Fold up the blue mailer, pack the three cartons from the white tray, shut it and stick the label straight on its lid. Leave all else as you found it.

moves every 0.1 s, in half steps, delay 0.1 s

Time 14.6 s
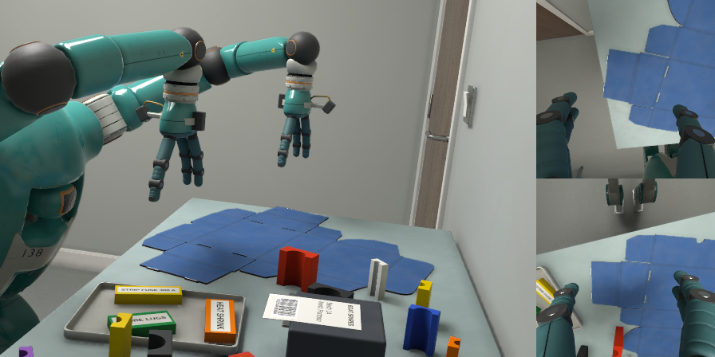C511 R465562535501600500532500595126t500425646i512574647m488574647e425515472 L517558615499600500467499406126t500575645i512426647m488426647e468515669

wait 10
R500496500 L500496500
R500484500e510510500 L500484500e506504502
R498470500e516510500 L498470500e510500502
R500460500500500498500e514498502 L500458500500500498500e508488502
R500450500e510484506 L500448500e506476498
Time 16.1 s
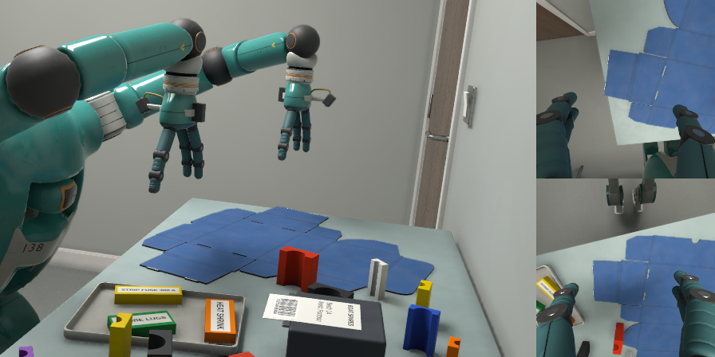C511 R465556535501600500532500595126t500425646i512574647m488574647e427516472 L517552615500600499467500406126t500575645i512426647m488426647e469515669

R498444500e506474508 L498442500e504470496
R498446500e502468508 L498444500e502466496
R500448502498500498500e500466508 L500448500500500500500e498462496
R500452502e498464508 L500452500500500498500e496460498
R500452500e494462508 L498450500e494458496
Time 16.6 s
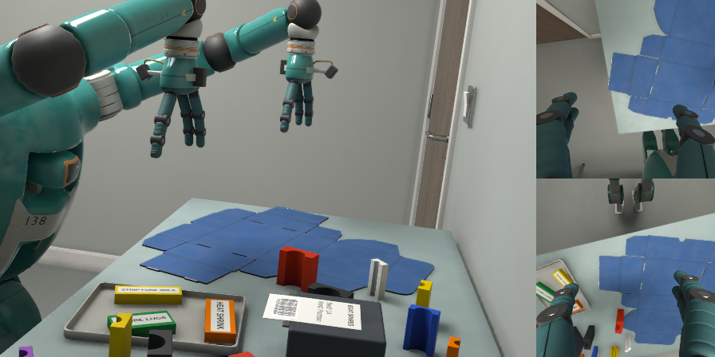C511 R464541535502600499532500595126t500425646i512574647m488574647e427507475 L517537615501600499467500406126t500575645i512426647m488426647e469505668

R498460500e492466506 L498458500e494462496
R498462500e492470506 L498462500e496466496
R500456500e490464508 L500456500e492460496
R500454502e486460510 L500454500e490454494
R500458500e484460512 L500456502e488454492
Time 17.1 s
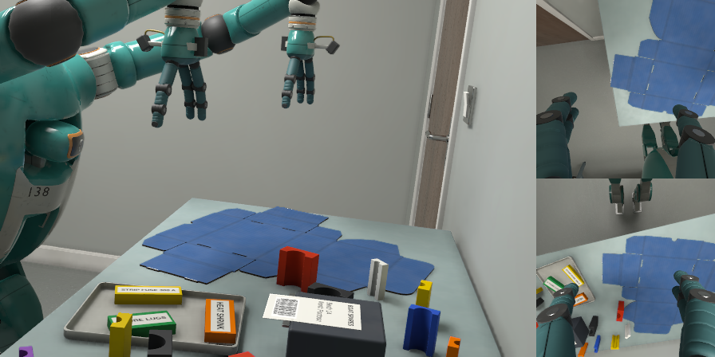C511 R464530535502600499532500595126t500425646i512574647m488574647e425499476 L516526615502600499467500406126t500575645i512426647m488426647e468496666

R500462500e482466512 L500462500e488460490
R502470500e482474514 L502472498e488466486
R504482500502500502500e478480514 L504484498500500502500e486470484
R506498498e488500512 L506500498500500504500e494488484
R504508498e500514506 L506512500e502504490
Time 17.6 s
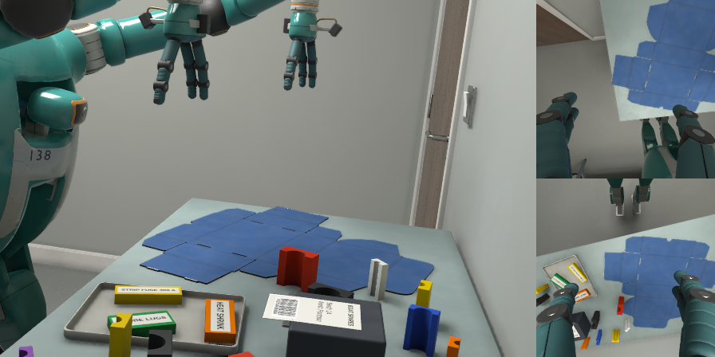C511 R464522535502600500532500595126t500425646i512574647m488574647e420491481 L517518615500600499467499406126t500575645i512426647m488426647e464485662

R504510498500500502500
L500494500500500498500
R498490502
hold
E491504
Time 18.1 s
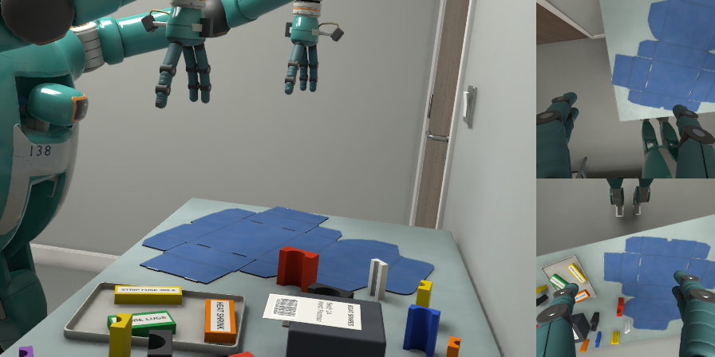C511 R465523535500600500532500595126t500425646i512574647m488574647e421493481 L517520615499600499467499406126t500575645i512426647m488426647e465486662

E468516
R500498500 E437531
E414542
E410543
L500498500 E430534
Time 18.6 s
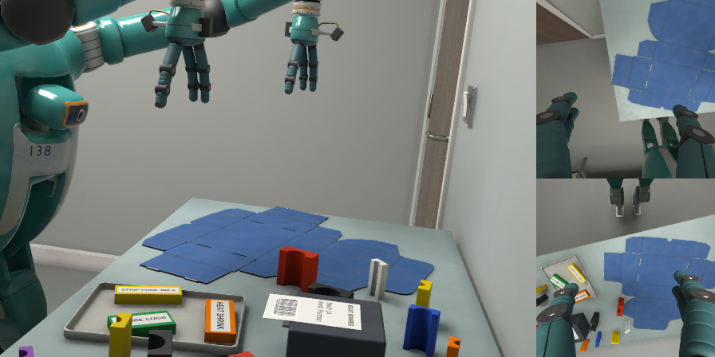C511 R465523535501600500532500595126t500425646i512574647m488574647e421493481 L517520615499600499467499406126t500575645i512426647m488426647e465486662

hold
hold
hold
hold
hold
hold
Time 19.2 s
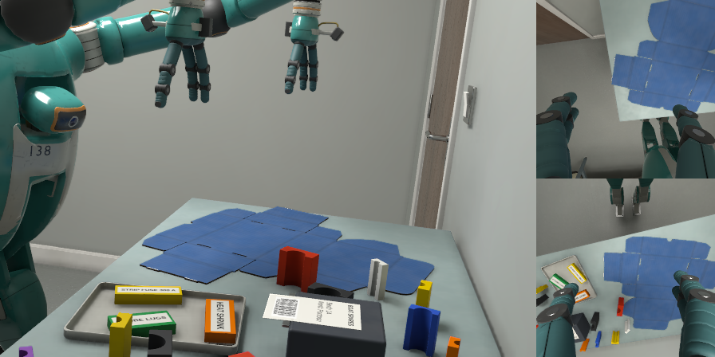C511 R465523535501600500532500595126t500425646i512574647m488574647e421493481 L517520615499600499467499406126t500575645i512426647m488426647e465486662

hold
R510542497504500512500e501502497 Lt500492500i500509500m500509500
R520586495507500523500e502506499 Lt500488500i500512500m500512500
R527606491509500527500e507516505 Lt500489500i500511500m500511500
R525594492509500522500e513526512 Lt500491499i500511499m500511499
R515562495505500515500 Lt500493500i500511500m500511500
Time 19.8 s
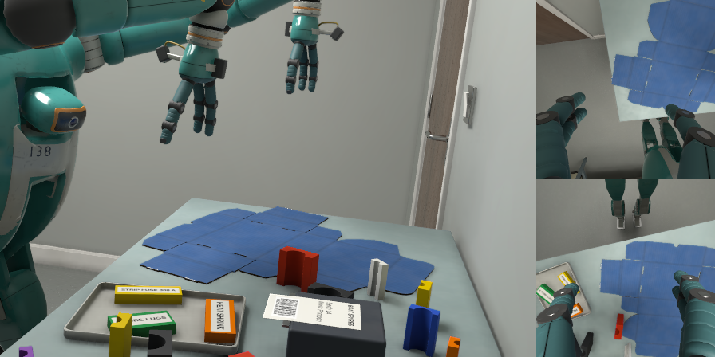C511 R469540534485599505532500595126t500425646i512574647m488574647e422494481 L517519615500600499467499406109t500563646i512438647m488438647e465486662

R504522498503500505500 Lt500494500i500511500m500511500
Lt500494500i500512500m500512500
Lt500493500i500512497m500512497
Lt500493500i500512493m500512493
Lt500492500i500513486m500513486
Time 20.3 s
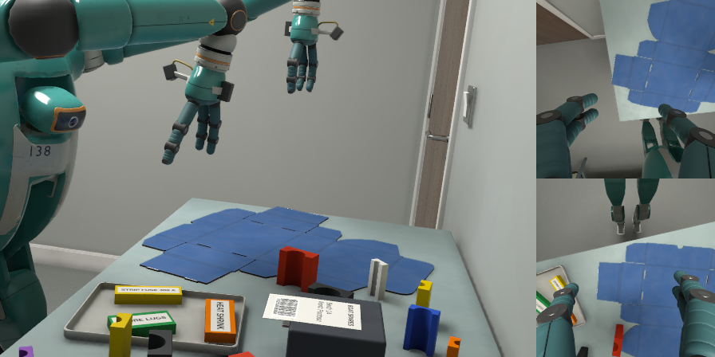C511 R469546533481598507532500595126t500425646i512574647m488574647e423498483 L517519615500600499467499406080t500553646i512456645m488456645e465486662

L499500498t500491498i500512487m500512487
L497502495496498502500t500491494i500504493m500504493
L496506491495498503500t500491491i500503496m500503496
L493510486491498504500t500490487i500502498m500502498
L488512481487496505500t500489491i500499500m500499500
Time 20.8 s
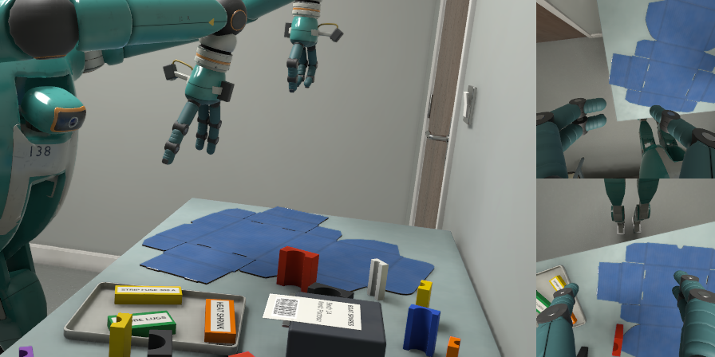C511 R469546533481598507532500595126t500425646i512574647m488574647e423498482 L516521612498600495468495405051t500538637i512470631m488470631e465487662

L487514478486494507500t500491498i500505498m500505498
L484516472482494509500t500502502i500501500m500501500
L479516468479492511500t500501497e496508515
L476516465476490514500t500500495
L472512463475488517500t500498497i500501500m500501500
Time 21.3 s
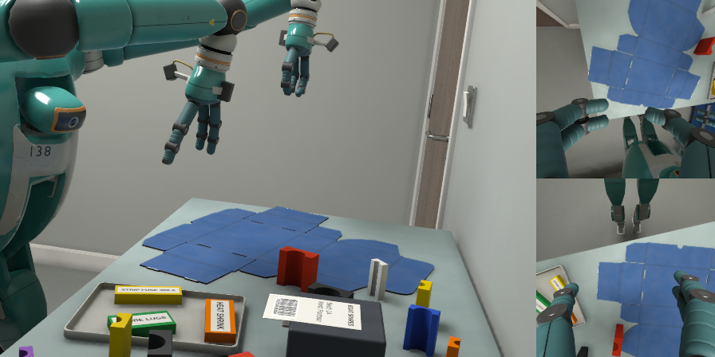C511 R469546533481598507532500595126t500425646i512574647m488574647e423498483 L511525604489597478476476406044t500532631i512471631m488471631e465490666

L468512458472486521500t500494499i500506498m500506498
L464508455471482522500t500498500i500499500m500499500e494518523
L460504455469480527500i500498500m500498500e491516527
L457496455467478532500i500497501m500497501e491520527
L455492455467476537500e493524526
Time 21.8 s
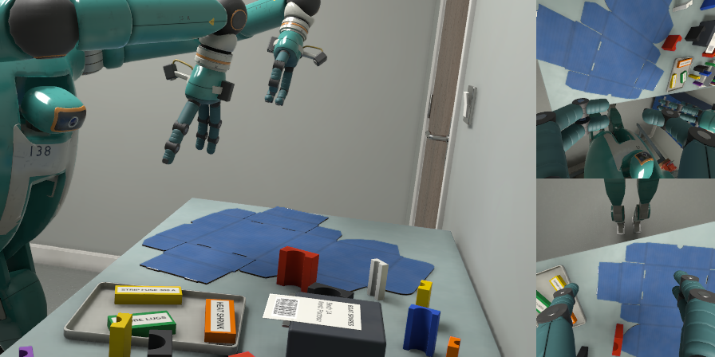C511 R469546533481598507532500595126t500425646i512574647m488574647e423498482 L500526592475583450501449414041t500529630i512471630m488471630e463496671

L455482455467474541500e489522528
L454474458468474547500
L456466462469472554500
L461460466470470560500
L468452471472468564500
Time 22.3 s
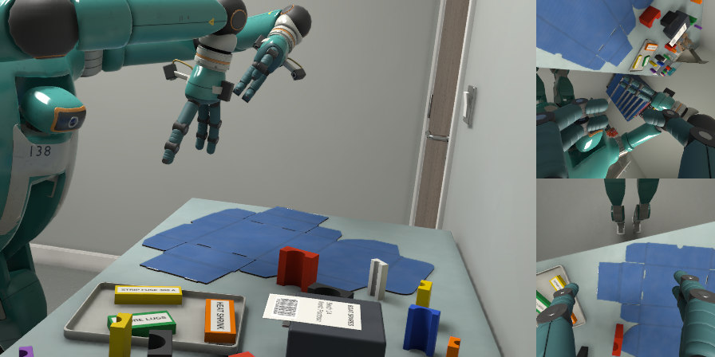C511 R469546533481598507532500595126t500425646i512574647m488574647e423498483 L488517580461549422548439438042t500530630i512471631m488471631e460502679

L475448477472468570500
L485446483476468577500
L499446485479464587500
L520452477483460596500
L542470468490460599500
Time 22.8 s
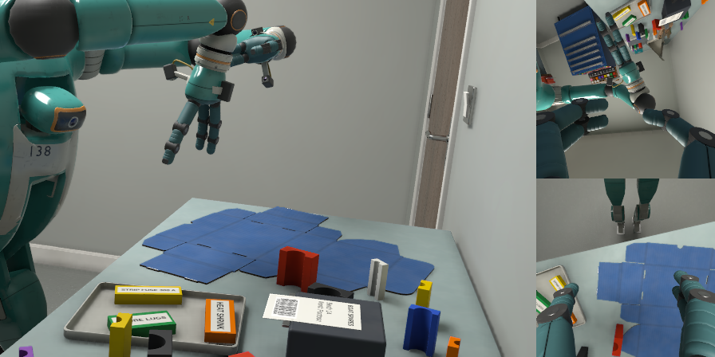C511 R469546533481598507532500595126t500425646i512574647m488574647e423498483 L486503575469508405592478468042t500530630i512471631m488471631e456506686

L557486462494462599500
L564500463495462601500
L566512471494462604500e504516496
L565526478493462606500e504518496
L564542486490462610500e504516496
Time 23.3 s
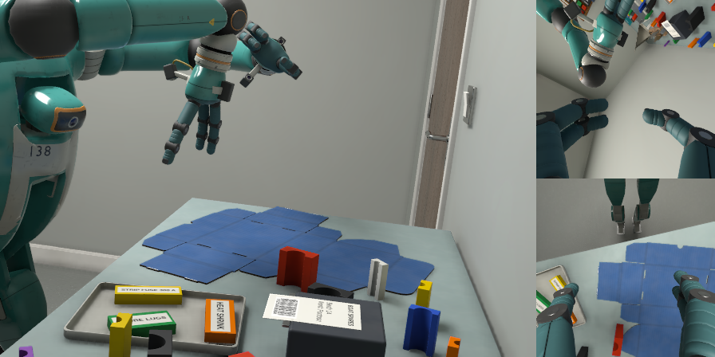C511 R469546533481598507532500595126t500425646i512574647m488574647e423498483 L505503566512490401569573501042t500530630i512471631m488471631e456510686

L562558494489460611500e504514496
L554576500489460611500
L542586503489458606500e505514493
L527586500492458596500e509512487
L509576487499460574500e519506475
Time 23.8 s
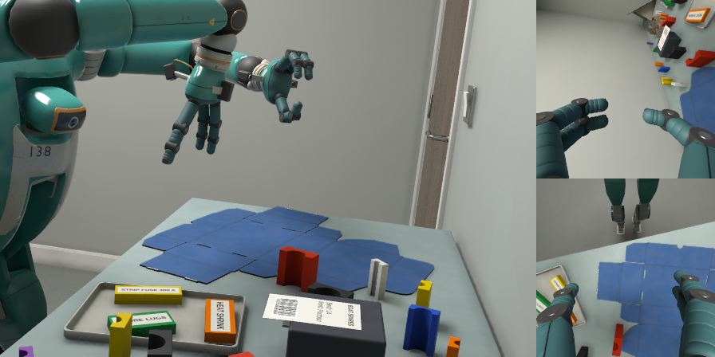C511 R469546533481598507532500595126t500425646i512574647m488574647e423498482 L518521566546509412484599502042t500530630i512471631m488471631e457513684

L491564469508466552500e527498460
L478548462516472537500e531492451
L469536466519474529500e529484447
L465542475522474525500e530482444
L464532482522472518500e528478444
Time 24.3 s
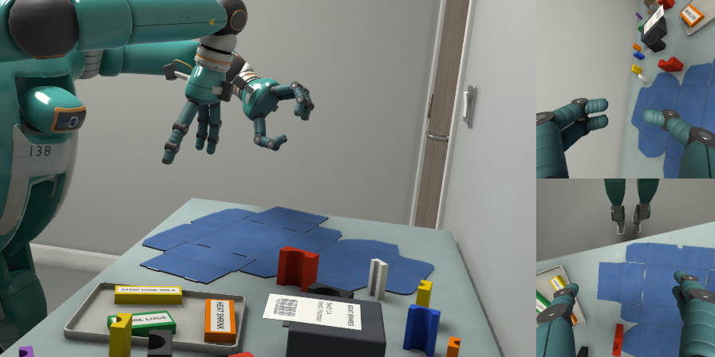C511 R469546533481598507532500595126t500425646i512574647m488574647e423498483 L512538558560542432443582501042t500530630i512471631m488471631e465512671

L460528491523472515500e524476441
L454514498525474514500e520464441
L451500500525482519500e513450446
L451482496523492524500e506438459
L450472494518500527500e500434469
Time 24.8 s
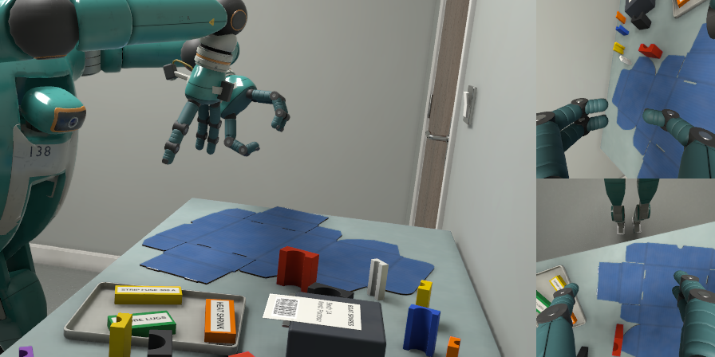C511 R469546533481598507532500595126t500425646i512574647m488574647e423498483 L501541557563563454431572505042t500530630i512471631m488471631e469504659

L447470493515504526500e495436478
L445468497513506525500e491440482
L442460496513506525500e487440484
L439466499513506525500e487446484
L436466501512506523500e485446483
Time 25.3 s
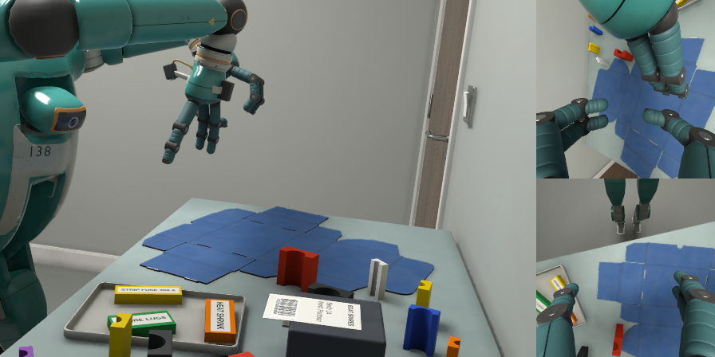C511 R469546533481598507532500595126t500425646i512574647m488574647e423498482 L486533556544581462417553517042t500530630i512471631m488471631e468487653

L437468503512506523500e485452488
L433466500511510521500e483454488
L428478496509514522500e485462488
L425490493508518525500e488470486
L419506491510524524500e491476482
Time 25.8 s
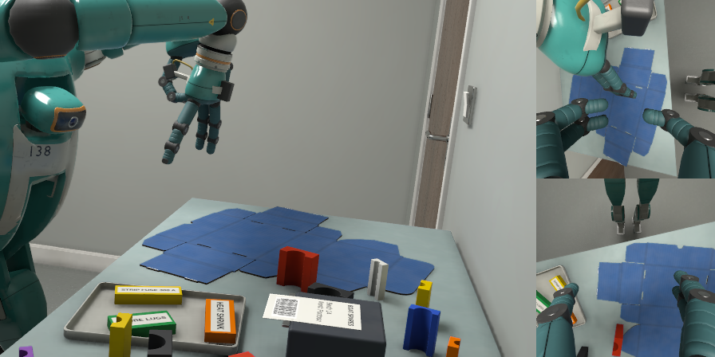C511 R469546533481598507532500595126t500425646i512574647m488574647e423498483 L467525556523591467410533529042t500530630i512471631m488471631e464475650

L421534499514526520500e495482476
L440552510518520509500e495482476
L464562522519512502500e495484480
L480554528516508496500e495488485
L485548528516506496500e495488487
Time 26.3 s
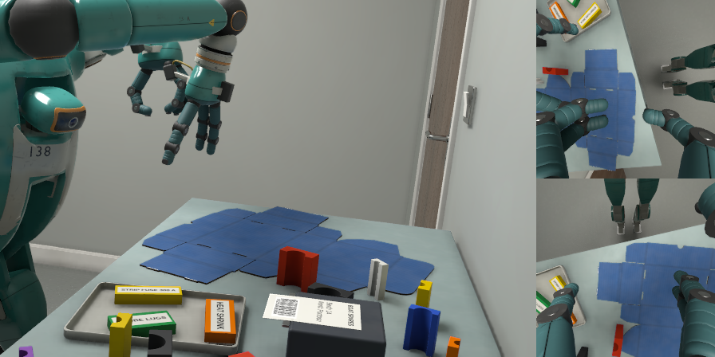C511 R469546533481598507532500595126t500425646i512574647m488574647e423498482 L451537558509597478414518548042t500530630i512471631m488471631e462469644

L487544527514504497500e495490487
L490536525512504496500e495490489
L491528522510504497500e496492491
L492524520510502497500e498494492
L495518516508502498500e496494493
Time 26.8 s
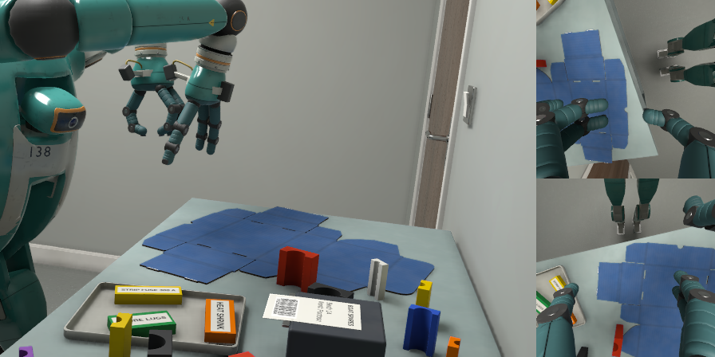C511 R469546533481598507532500595126t500425646i512574647m488574647e423498482 L448547566511599490417515554042t500530630i512471631m488471631e460466641

L496514511e496496493
L497510508503502501500
hold
hold
hold
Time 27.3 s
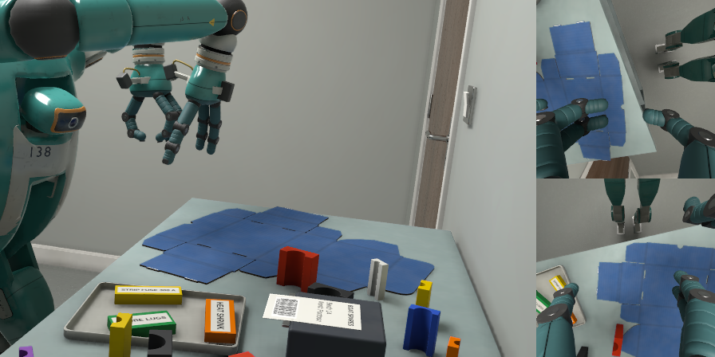C511 R470546533481598507532500595126t500425646i512574647m488574647e423498482 L447549568511599492418514555042t500530630i512471631m488471631e460466640

hold
hold
B501502499
B503509496
B506517492
B509524489
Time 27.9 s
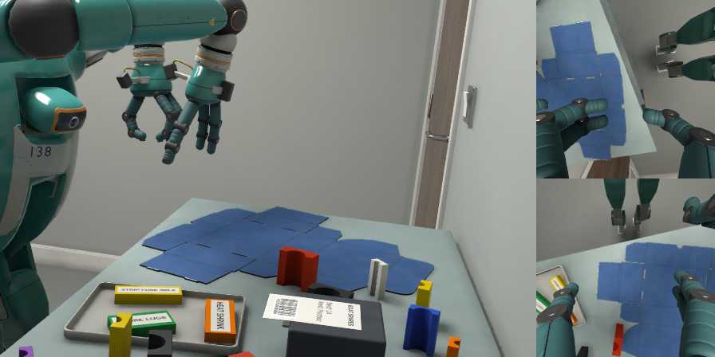C511 R470546534481598507532500595126t500425646i512574647m488574647e424498485 L448549569511599492418514556042t500530630i512471631m488471631e463466642

B511527488
B510526489
B508520491
B504512495
hold
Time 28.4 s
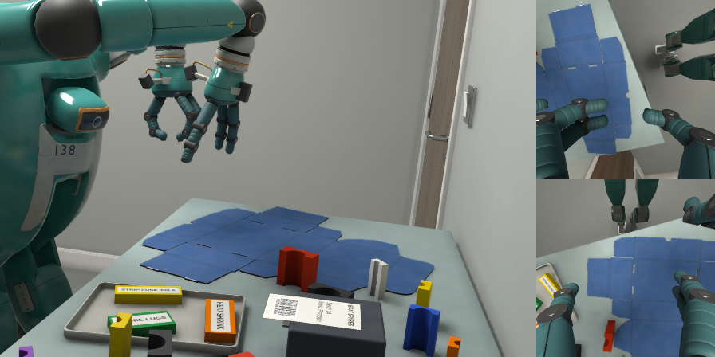C511 R478546541481598507536500593126t500425646i512574647m488574647e429498492 L457549577511599491420514559042t500530630i512471631m488471631e473466648

hold
B500500499
B501502498
B502504498
B502505498
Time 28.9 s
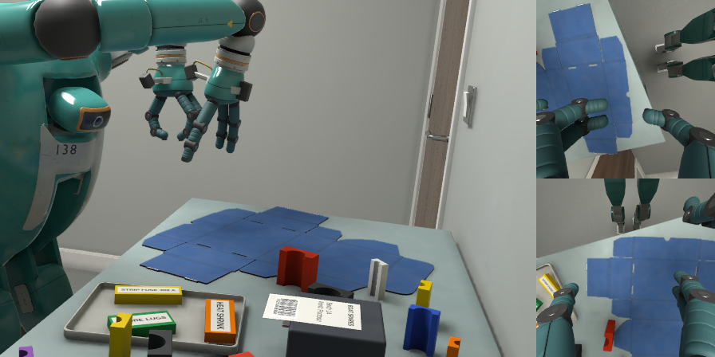C511 R478546541481598508536500593126t500425646i512574647m488574647e429498493 L457549576511599492420514559042t500530630i512471631m488471631e474466648

B502505498
B502506498
B502507497
B503507496
B503508496
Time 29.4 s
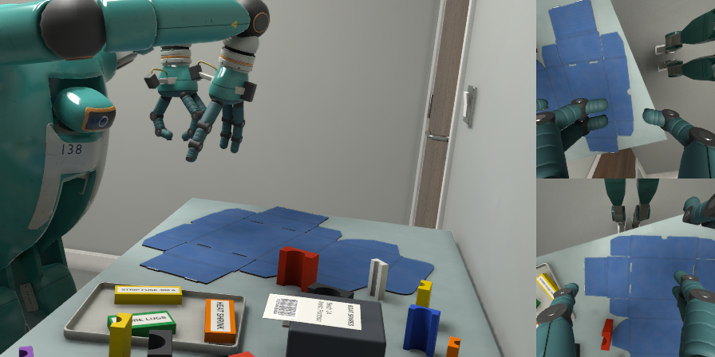C511 R479546542481598508537500593126t500425646i512574647m488574647e430498494 L459549578511599492421514560042t500530630i512471631m488471631e476466650

B503508497
B503509496
B504509496
B504510496
B504510496
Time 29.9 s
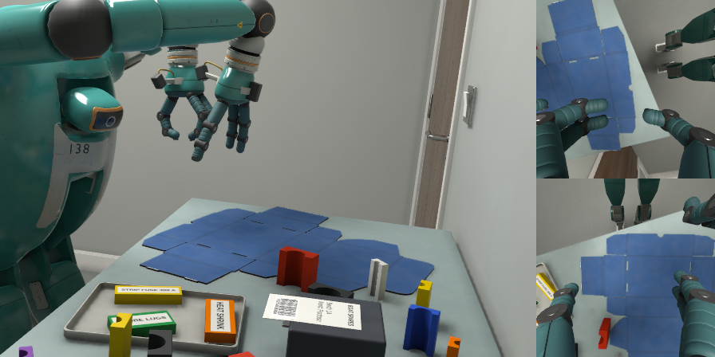C511 R482546545481598508539500592126t500425646i512574647m488574647e432498498 L462549581511599491422514561042t500530630i512471631m488471631e481466652

B504510495
B504510495
B503510495
B503510496
B504510496
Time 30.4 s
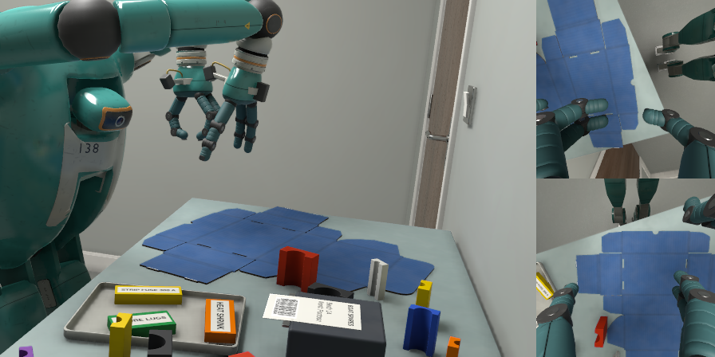C511 R485546547481598508540500592126t500425646i512574647m488574647e434498501 L466549584510599491423514562042t500530630i512471631m488471631e486466655

B504510496
B504510495
B503509495
B503509496
B503508497
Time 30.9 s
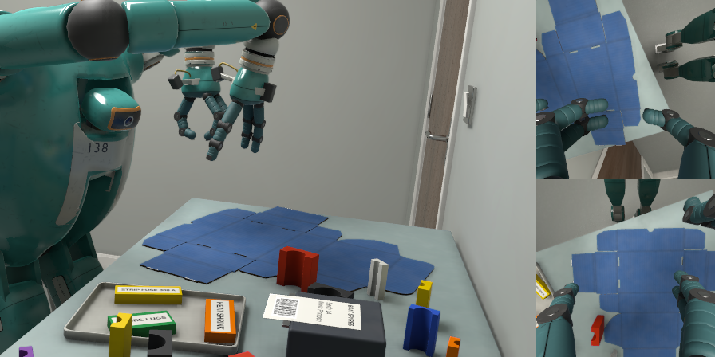C511 R488546549481598509542500591126t500425646i512574647m488574647e437498504 L469549586510599491424514564042t500530630i512471631m488471631e491466657

B503508497
B503507497
B502506497
B502505497
B502505498
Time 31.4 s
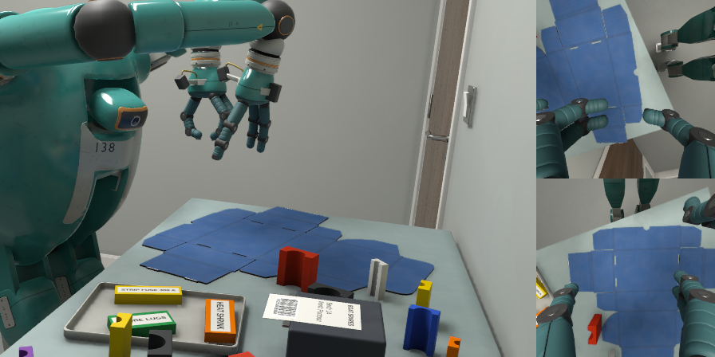C511 R490546551482598509543500590126t500425646i512574647m488574647e438498506 L472549588510599491425514564042t500530630i512471631m488471631e494466658

B502504498
B501504498
hold
B500501500
hold
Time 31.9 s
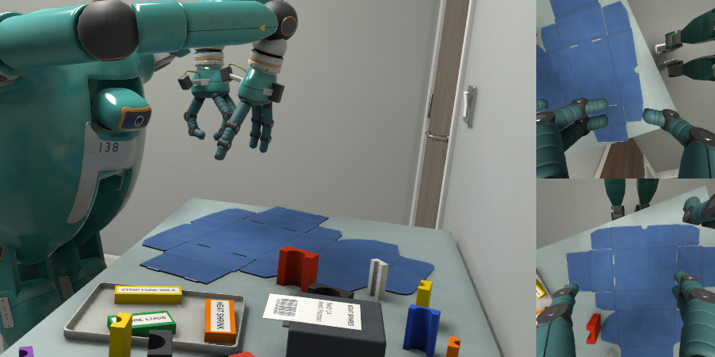C511 R491546552482598509543500590126t500425646i512574647m488574647e439498507 L473549589510599491425514565042t500530630i512471631m488471631e495466659

hold
hold
hold
hold
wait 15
R511536502502500503500 L499536498499494498500
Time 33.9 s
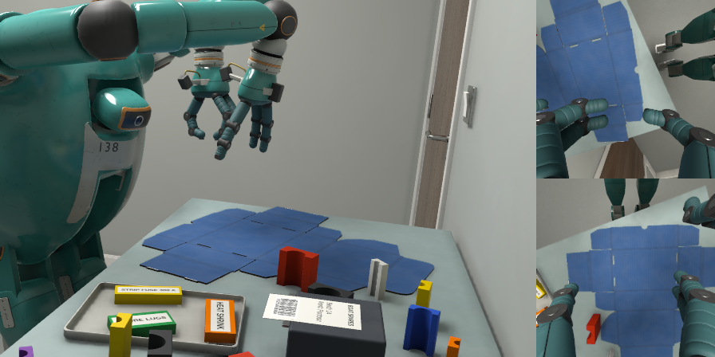C511 R491546552482598509543500590126t500425646i512574647m488574647e439498507 L473549589510599491425514565042t500530630i512471631m488471631e495466659

R521570505504502509500 L498572497499486498500
R526588507505502511500 L498590497499484498500
R527584508506500508500 L499586496498484497500
R526584509506500508500 L496586498498484497500e512538453
R524584508504502509500 L496586498498484497500e509542453
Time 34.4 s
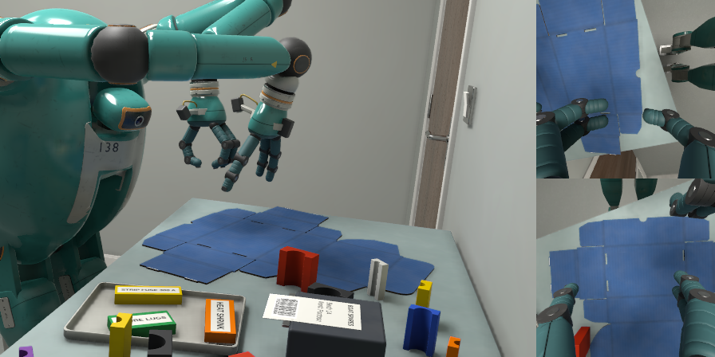C511 R496562553475596512544500590126t500425646i512574647m488574647e444508512 L473566588513599491419516556042t500530630i512471631m488471631e499473651

R526584507504502509500 L498584497498484497500e510552454
R526580507504502509500 L498582497498486497500e511556459
R516566506504500507500 L499564498498490497500
R508538502501500502500 L499538498
R503526501 L499524498
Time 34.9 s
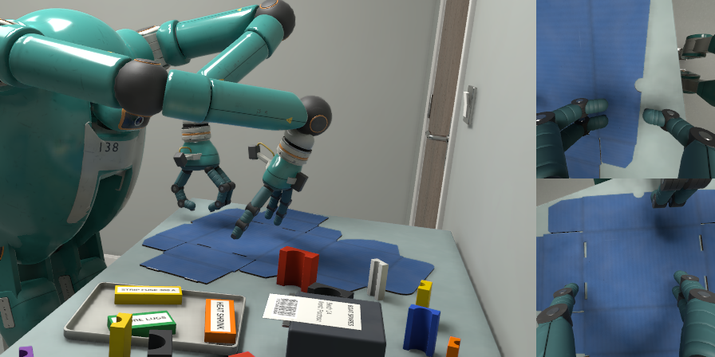C511 R502584555466593517545500589126t500425646i512574647m488574647e450521525 L472588588517598492412519544042t500530630i512471631m488471631e501487639

R500524500 L498522501
R500522500 L501520502
R500520500 L501518502
R500514500 L502512499t500501501
hold
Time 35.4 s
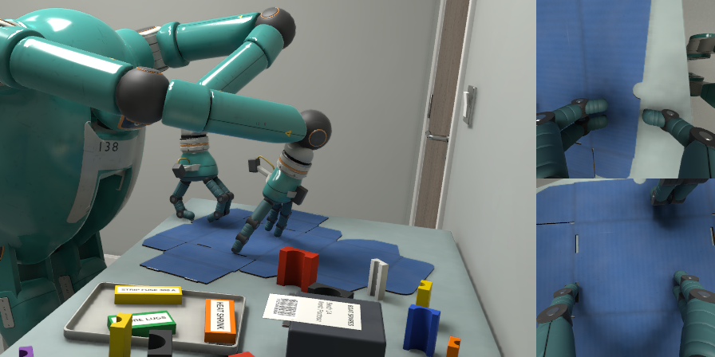C511 R502589555467593517545499589126t500425646i512574647m488574646e450524526 L472593588517598491413519545040t500528628i512471631m488471631e502490638

Lt500503502
hold
Lt500504503
L503500501
R502510503 L506490501498498497500t500504504
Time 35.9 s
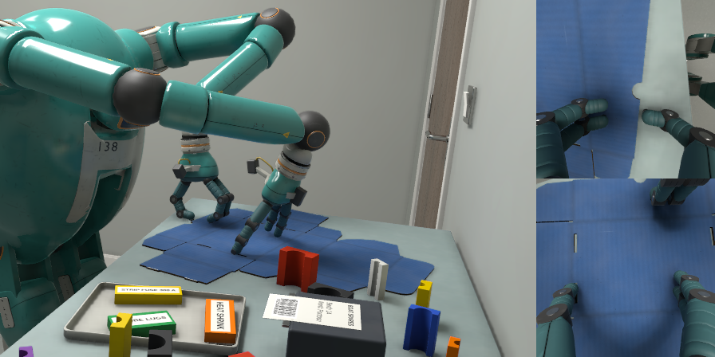C511 R502589555468593519545498589126t500425645i512574647m488574646e449524525 L472593588516598492412518545041t500529628i512471631m488471631e502491638

R507510507m500499501 L510486508t500504503
R512510514 L516486516
R514508517 L520490523t500499499
R512508518t500502501 L520492523e502484525
R512508518m500497501 L513494513
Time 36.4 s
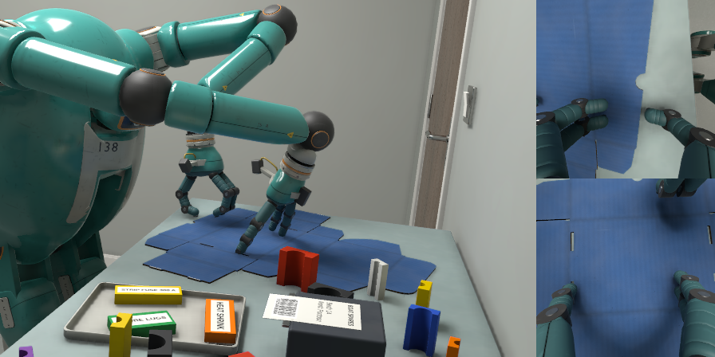C511 R505589558468593518545498589126t500424645i512574647m488576646e452524530 L475590592517598491412519544043t500531630i512471631m488471631e503488644

R510508515m500496501 Lt500499499
R507508510t500502501
Rt500502501
R499510503
hold
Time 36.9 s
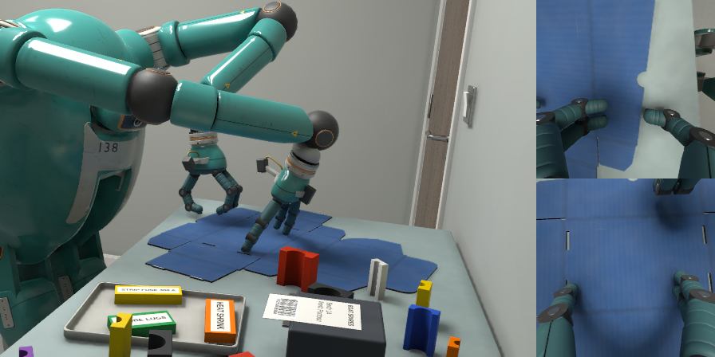C511 R506589560468593518545498589126t500425646i512574647m488573646e453524533 L476589592517598491412519544042t500530630i512471631m488471631e503487645

L500502500
R497506499 L497504495
R493502497495502503500m500499501 L492508491500502500500
R490504492t500501500 L492510491
R489508491e496496491 L497512495
R491514494t500499499m500495502 L499514498
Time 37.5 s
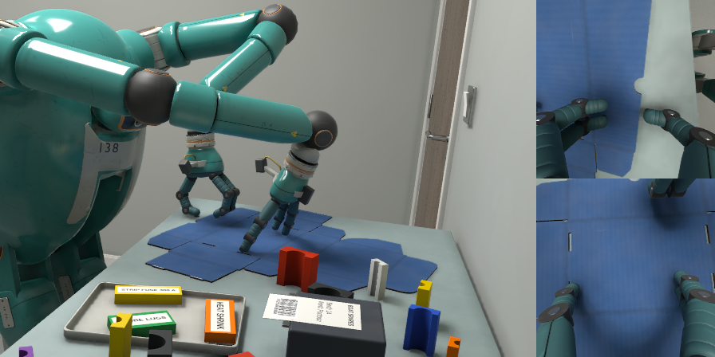C511 R505589559467593518545499589126t500426646i512574647m488577645e452524532 L475591591517598491413519545042t500530630i512471631m488471631e503488642

R495520496m500493503 L500514500
R496520498t500498499m500492504 L500510500
Rm500490504
Rt500498499m500489504
Rm500488504 Lt500502502
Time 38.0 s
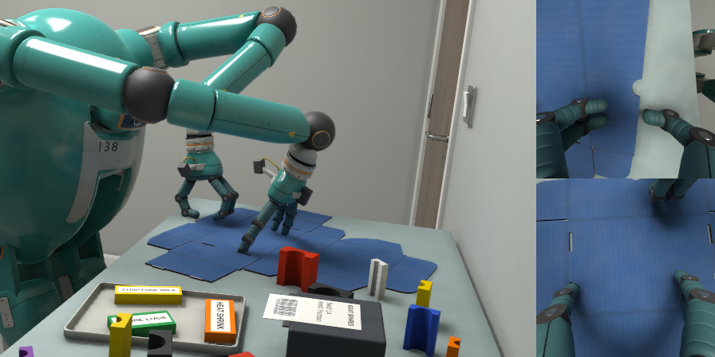C511 R505590559468593518545498589126t500426645i512574647m488579645e452523531 L474593591516598491413518545041t500529628i512471631m488471631e503490642

Rt500498500 L503506498
R494520499t500498500m500487505 L511504495
R492522498m500486505 L518502491
R490524499 L522498490t500502503
R488524501m500485506 L519492492
